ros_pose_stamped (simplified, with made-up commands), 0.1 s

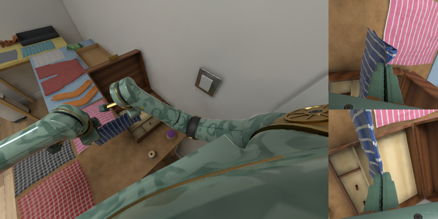R 450 -17 178, 36 7 -93, 91 19 37, 2. L 417 145 180, 37 7 -93, 91 18 38, 2. Base. Camera 112 -31 619, 51 -26 -82, -45 -89 0
right_pose: {position: {x: 0.4500, y: -0.0171, z: 0.1783}, orientation: {x: 0.619, y: 0.762, z: 0.146, w: 0.120}}
right_gripper: {position: 0.0021}
left_pose: {position: {x: 0.4165, y: 0.1447, z: 0.1800}, orientation: {x: 0.624, y: 0.757, z: 0.148, w: 0.124}}
left_gripper: {position: 0.0021}
base: {forward: 0.0000, left: 0.0000, turn_left: 0.000}

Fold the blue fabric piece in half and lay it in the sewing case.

right_pose: {position: {x: 0.4687, y: -0.0383, z: 0.1847}, orientation: {x: 0.614, y: 0.764, z: 0.155, w: 0.127}}
right_gripper: {position: 0.0007}
left_pose: {position: {x: 0.4325, y: 0.1238, z: 0.1865}, orientation: {x: 0.619, y: 0.759, z: 0.155, w: 0.129}}
left_gripper: {position: 0.0009}
base: {forward: 0.0001, left: 0.0000, turn_left: 0.000}
